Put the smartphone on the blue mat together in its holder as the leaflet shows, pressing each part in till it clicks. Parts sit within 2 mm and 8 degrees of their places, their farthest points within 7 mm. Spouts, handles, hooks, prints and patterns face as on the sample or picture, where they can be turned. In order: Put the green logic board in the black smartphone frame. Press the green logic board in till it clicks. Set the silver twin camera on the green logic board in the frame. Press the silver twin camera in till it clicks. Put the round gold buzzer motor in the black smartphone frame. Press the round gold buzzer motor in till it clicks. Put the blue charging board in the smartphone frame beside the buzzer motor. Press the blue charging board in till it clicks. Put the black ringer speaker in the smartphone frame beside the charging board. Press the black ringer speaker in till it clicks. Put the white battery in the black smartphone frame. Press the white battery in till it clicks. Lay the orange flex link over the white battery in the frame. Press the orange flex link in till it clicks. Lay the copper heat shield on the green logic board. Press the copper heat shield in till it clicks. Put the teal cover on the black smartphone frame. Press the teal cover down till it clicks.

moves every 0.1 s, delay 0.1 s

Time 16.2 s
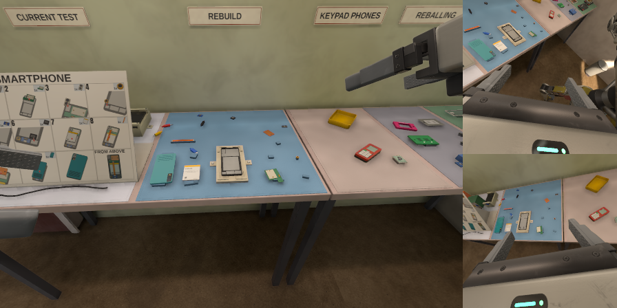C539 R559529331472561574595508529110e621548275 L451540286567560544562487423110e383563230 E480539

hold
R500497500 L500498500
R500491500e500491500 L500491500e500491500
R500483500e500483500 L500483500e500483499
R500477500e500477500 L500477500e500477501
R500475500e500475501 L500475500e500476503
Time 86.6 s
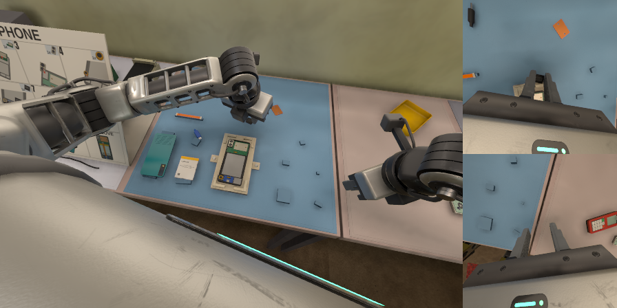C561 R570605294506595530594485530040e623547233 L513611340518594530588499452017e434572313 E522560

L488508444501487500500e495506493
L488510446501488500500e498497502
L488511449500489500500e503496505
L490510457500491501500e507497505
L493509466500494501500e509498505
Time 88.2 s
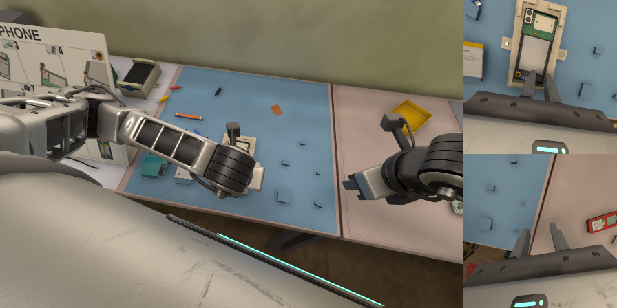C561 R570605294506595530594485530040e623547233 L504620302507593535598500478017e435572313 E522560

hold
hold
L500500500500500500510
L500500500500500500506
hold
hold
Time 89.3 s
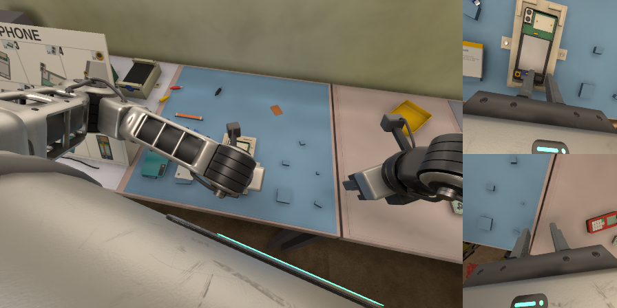C561 R570605294506595530594485530040e623547233 L505621302507593535598500478023e436570315 E522560

hold
hold
L499500501500500500477
L498501502
L499503502
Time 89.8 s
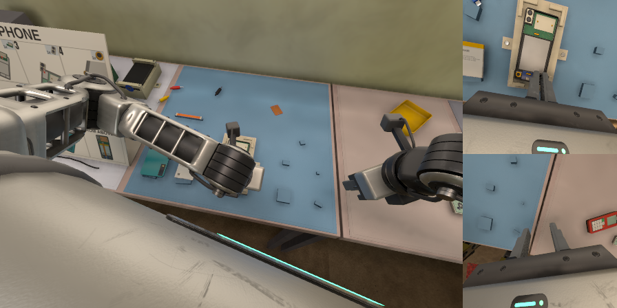C561 R570605294506595530594485530040e623547233 L504620303507593535598500479000e436569316 E522560

L500506501
L499509499
L498513499
L498517499
L497520499
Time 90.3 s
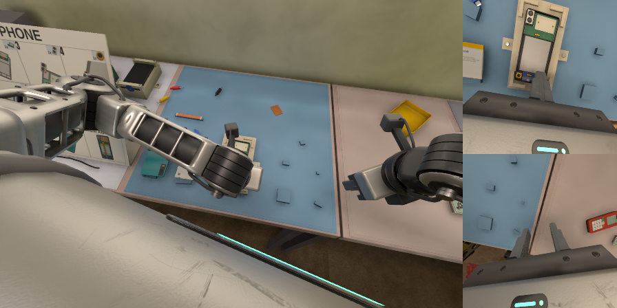C560 R570606294506595530594485530040e623547234 L504621303508593536598500478000e435569316 E522560

L497521499
L497520499
L498515499
L499508500
L500500500
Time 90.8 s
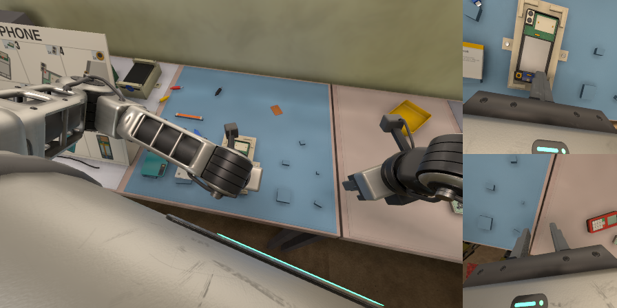C560 R570606294506595530594485530040e623547234 L504621303508593536598500479000e435569316 E522560

L500493500e504492506
L500492500e504490507
hold
hold
L500500500
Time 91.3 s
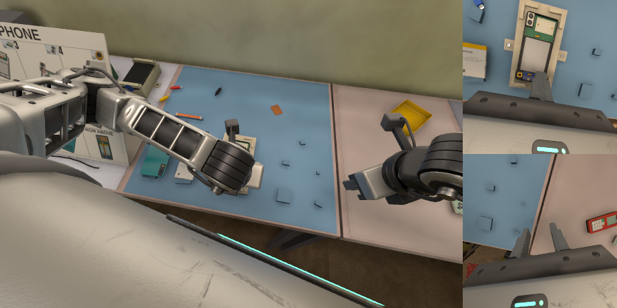C561 R570605294506595530594485530040e623547233 L504619303507593535598500479000e436566317 E522560

L500500500500500500540
L499498500500500500540
L497496501499500500540
L489493504499499500524
L480491506499498500500
L468492509498498501500
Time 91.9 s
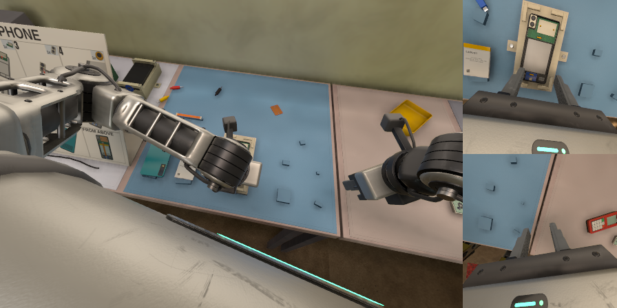C561 R570605294506595530594485530040e623547233 L502617304507594534598500479061e433565318 E522560

L460495511497498501500
L456499512497498501500
L456503512497498501500
L462506511498498500500
L471508508499499500500
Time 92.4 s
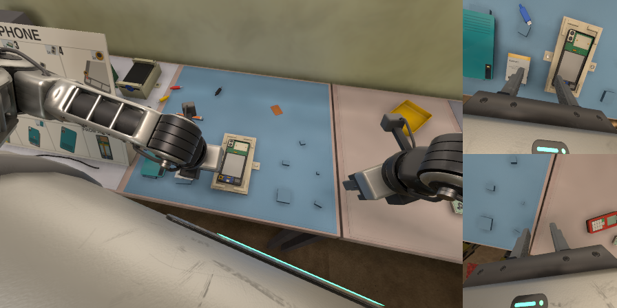C561 R570605294506595530594485530040e623547233 L481615309505595530599500483061e409554312 E522560

L481507505
L490505504
hold
L499501500
hold
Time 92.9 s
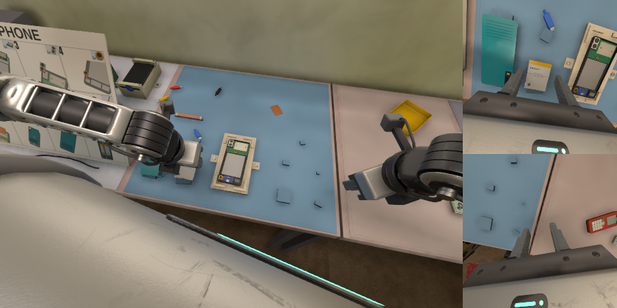C561 R570605294506595530594485530040e623547233 L471618312505596529599500484061e399549306 E522560

hold
L500503500499499500500
L499507500
L499509500
L499510500e502500502
L500508500e502500502
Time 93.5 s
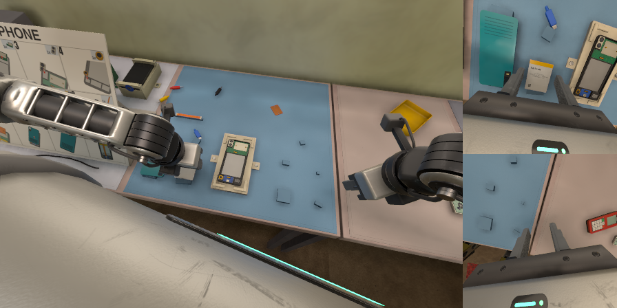C561 R570605294506595530594485530040e623547233 L471621312504596528599500485061e399550305 E522560

L500504501
L500502500
hold
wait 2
L500500500500500500484
hold
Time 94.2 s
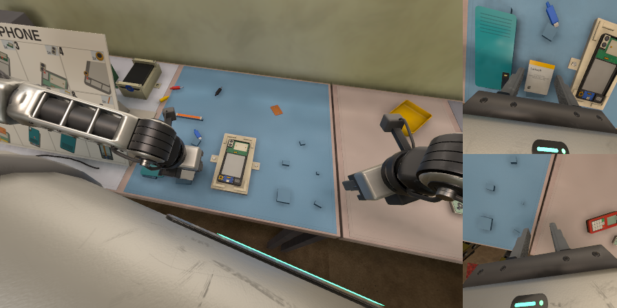C561 R570606294506595530594485530040e623547233 L471623312504596528599500485061e400550306 E522560

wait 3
L500500500500500500495
hold
hold
L500497500
L500494500
L504490500
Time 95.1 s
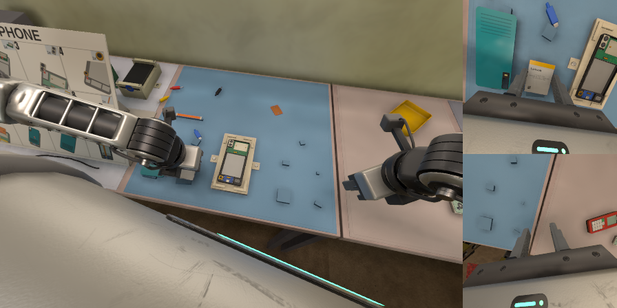C561 R570606294506595530594485530040e623547233 L471622312504596528599500485049e400550306 E522560

L510487501500501500500
L521485502500502500500
L532487502500502500500
L544493502500502500500
L550499503500503500500e551517524
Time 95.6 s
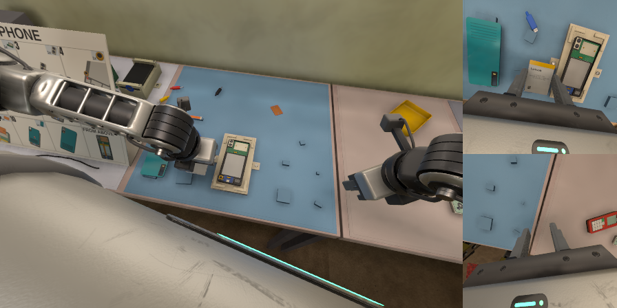C561 R570606294506595530594485530040e623547233 L482616313505596528598500482049e407552311 E522560

L546504503500503500500
L536507503
L523507501
L512505501
L505502500
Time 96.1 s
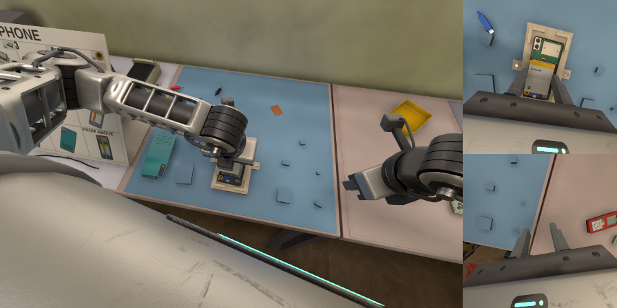C561 R570605294506595530594485530040e623547233 L501618314505596528598501479049e429560319 E522560

L502501500500501500500
hold
hold
L499501500499500500500
L499503500498500500500
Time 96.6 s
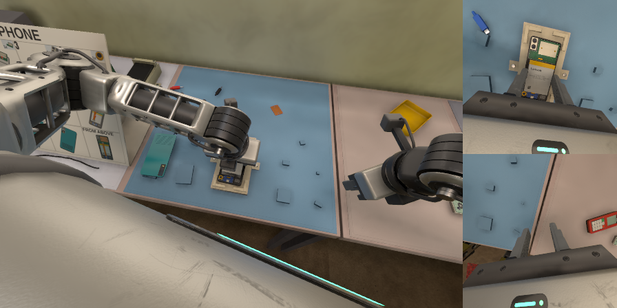C561 R570605294506595530594485530040e623547233 L502619314506596528598500478049e430560319 E522560

L499504500
L499504500
L500504499500500501500
hold
L500501500
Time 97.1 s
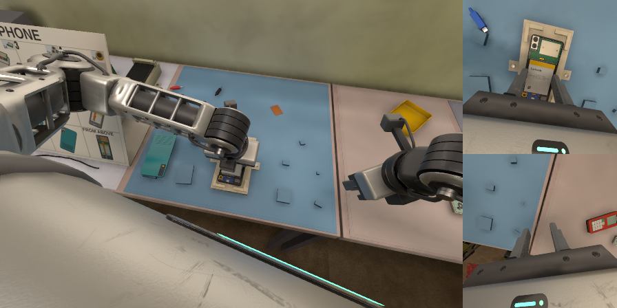C561 R570605294506595530594485530040e623547233 L502621314505596526598501478049e430561319 E522560

hold
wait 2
L500500500500500500510
L500500500500500500506
hold
hold
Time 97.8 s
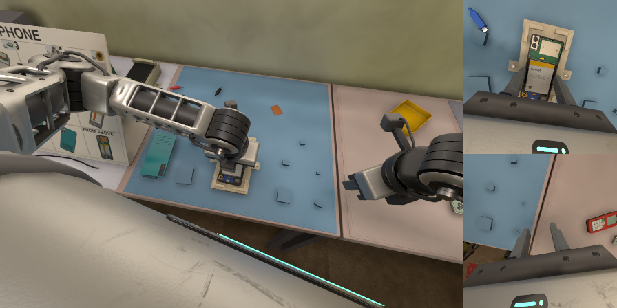C561 R570605294506595530594485530040e623547233 L502621314505596526598501478055e430561319 E522560

hold
L500499500
hold
L500499500
L500499500
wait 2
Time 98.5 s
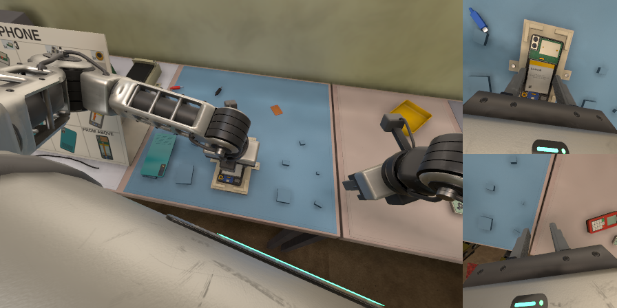C561 R570605294506595530594485530040e623547233 L502620314505596526598501478055e430561319 E522560

hold
L499501501500500500465
L498502503
L498504502
L499506500
L498510499
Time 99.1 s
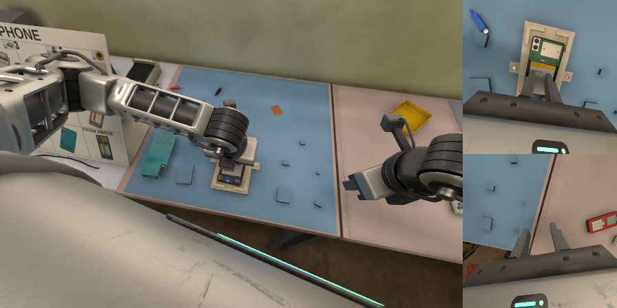C561 R570605294506595530594485530040e623547233 L501621315505596526598501478020e429561319 E522560

L497515499
L497519498
L496522498
L496523498
L496522498
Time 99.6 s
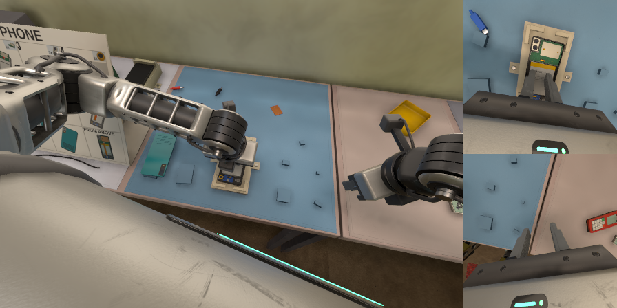C560 R570606294506595530594485530040e623548234 L502622316506596528598500478020e429561319 E522560

L497516498
L498509499
L499501499
L499494500
L500492500
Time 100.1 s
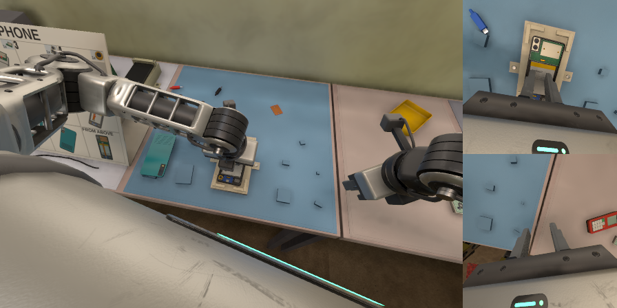C561 R570605294506595530594485530040e623547233 L501621315505596526598501478020e429561319 E522560

hold
hold
hold
L501503499500500499500
L502506499
L501507499
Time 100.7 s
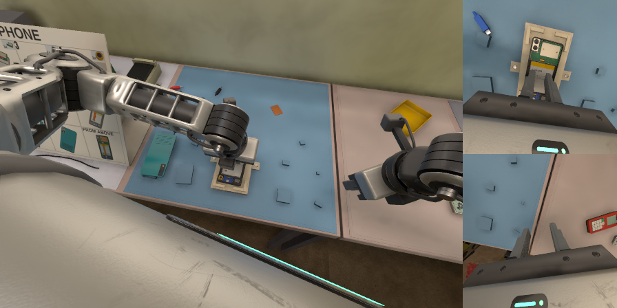C561 R570605294506595530594485530040e623547233 L502620315505596526598500478020e429561319 E522560

L501506500
L500504500
L500505500
L499509500499501500500
L498514499
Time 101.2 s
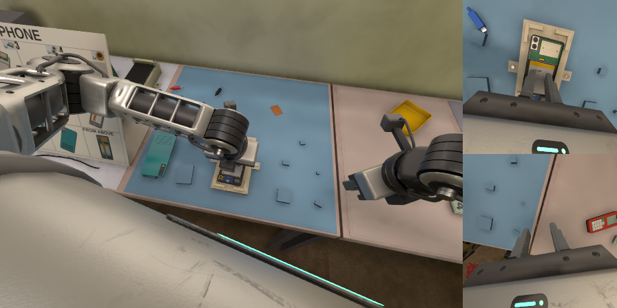C561 R570605294506595530594485530040e623547233 L502621315506596526598500478020e429562319 E522560

L498519499
L497523498e500505497
hold
hold
L498516499
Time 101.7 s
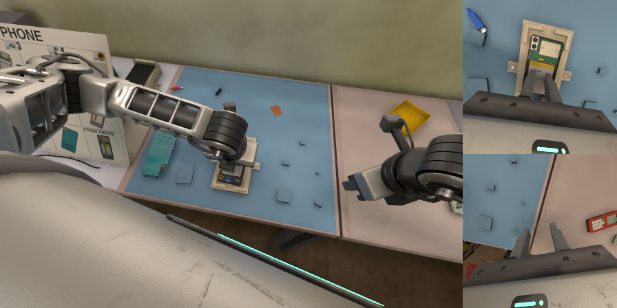C560 R570606294506595530594485530040e623548234 L502622315507596527597500477020e429561319 E522560

L499509500
L500500500
L500493500
L501492501
hold
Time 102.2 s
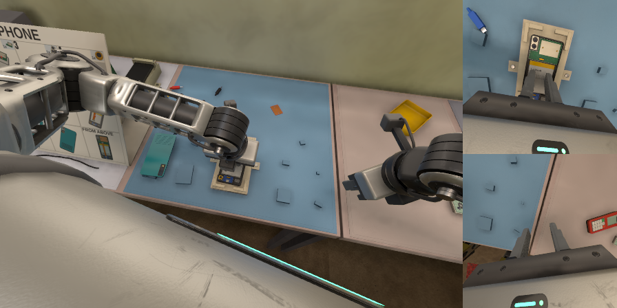C561 R570605294506595530594485530040e623547233 L502620314506597525597500477020e429560319 E522560

hold
hold
L499498501501497500500
L499496503502493500500
L498494508503486500500
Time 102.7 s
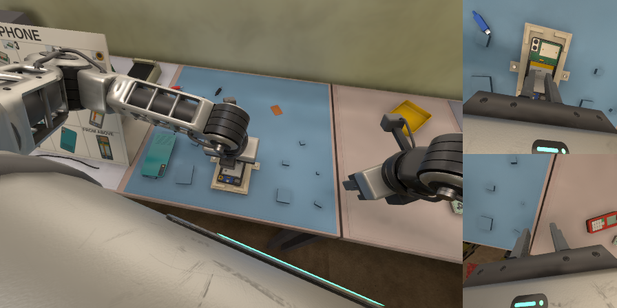C561 R570605294506595530594485530040e623547233 L502619315505596526598500481020e429560319 E522560

L496493514503480500500
L494494521503475499500
L492495527504471499500
L491496530504470499500
L490497530504470499500e502498502
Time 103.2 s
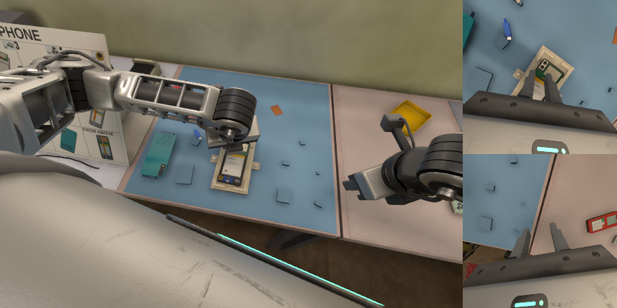C561 R570606294506595530594485530040e623547233 L499615326493594532597499524020e431561319 E522560

L484498531503470498500
L477498532502470498500
L467500533500470498500
L461502533498470498500
L458503532497470499500
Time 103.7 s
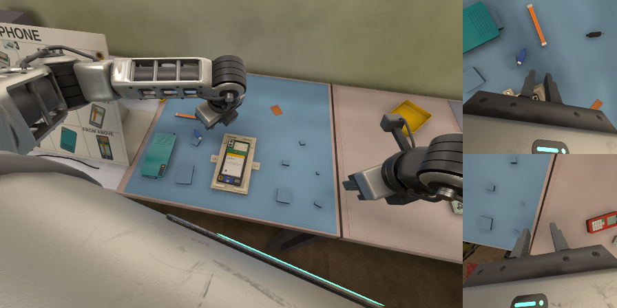C561 R570606294506595530594485530040e623547233 L486615343479594526568495573020e427560319 E522560

L458504530498470500500
L464505523498473501500
L472506516498477501500
L482505508498484501500
L490504502499490501500
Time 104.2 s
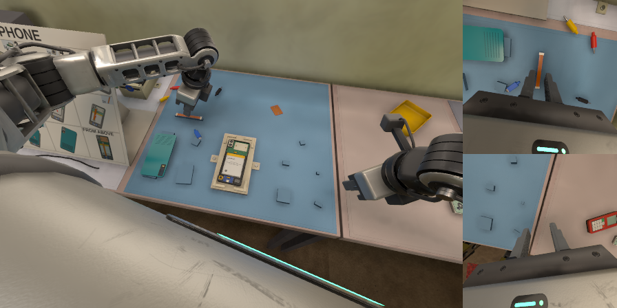C561 R570606294506595530594485530040e623547233 L467617355470595509524499597020e420558317 E522560

hold
hold
L500500500500500500500
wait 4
L501501501
hold
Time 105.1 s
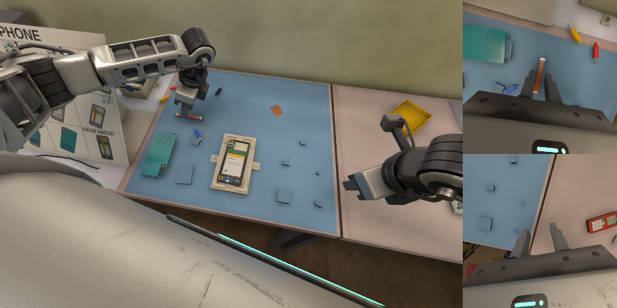C561 R570606294506595530594485530040e623547233 L465618355469595506518500598020e420558316 E522560

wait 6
L500500500500501501500
hold
hold
L500500499
hold
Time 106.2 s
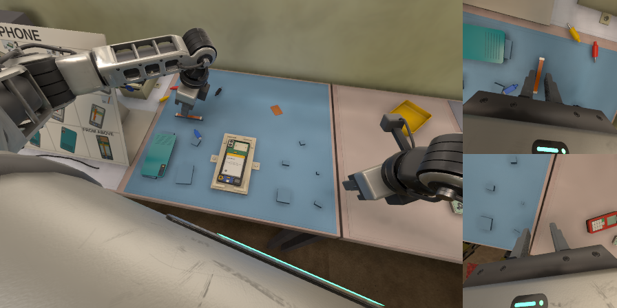C561 R570606294506595530594485530040e623547233 L465618356468594506519500598020e421559316 E522560

hold
L500500500
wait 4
L500500500500499499500
hold
hold
hold
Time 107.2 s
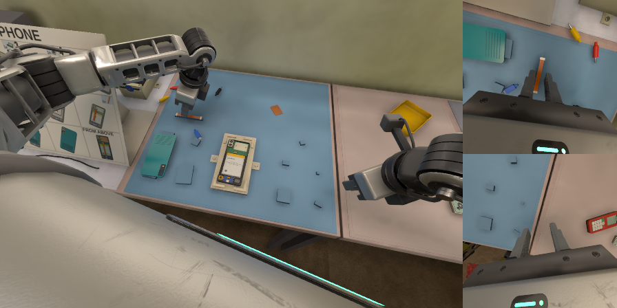C561 R570606294506595530594485530040e623547233 L465618355469595506518500598020e420559316 E522560

L499503501
L499507501
L499509500
L499510500
L499508500
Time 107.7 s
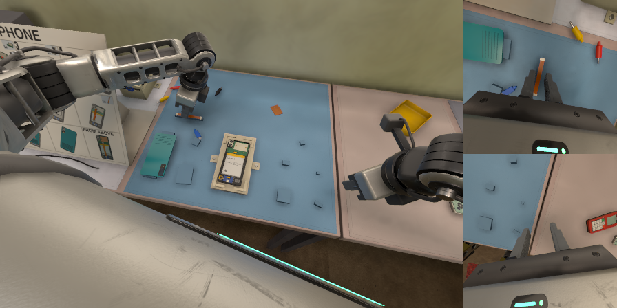C561 R570606294506595530594485530040e623547233 L465621356469595506518500598020e421559316 E522560

L500505500
hold
hold
L500500500
hold
L500500500500500500487
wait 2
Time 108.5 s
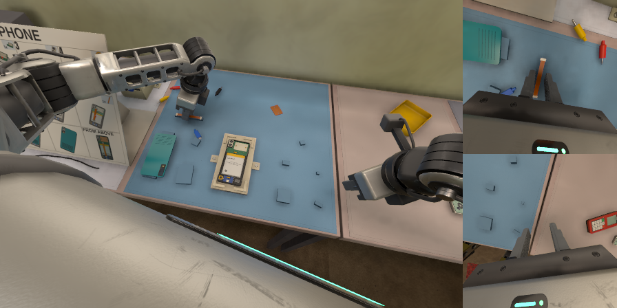C561 R570606294506595530594485530040e623547233 L465623356469595506518500598020e421560316 E522560

hold
hold
L500500500500500500497
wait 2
L500497500
L500494500500501500500
L502490498500503500500
L504488496499505499500
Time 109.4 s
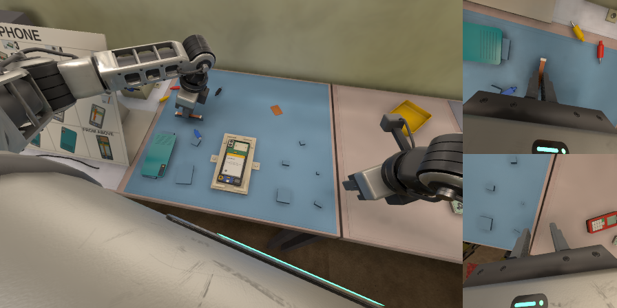C561 R570606294506595530594485530040e623547233 L465621356469595506519500598007e421560316 E522560

L508487491499511497500
L512488487499517495500
L517491482499523494500
L520494478500527493500
L522495477501529493500
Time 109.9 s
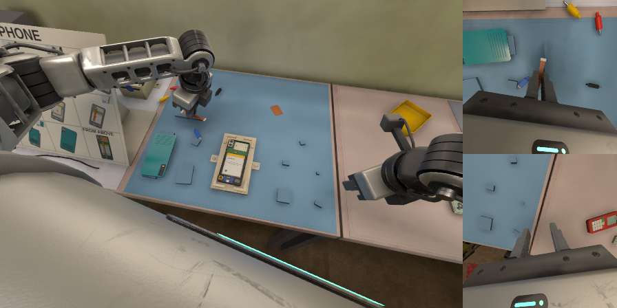C561 R570606294506595530594485530040e623547233 L472615349479597513548498588007e417557315 E522560

L522495477502530494500e492495498
L522497476502530496500
L522498476503530498500
L522501476503530500500
L521503475503530502500
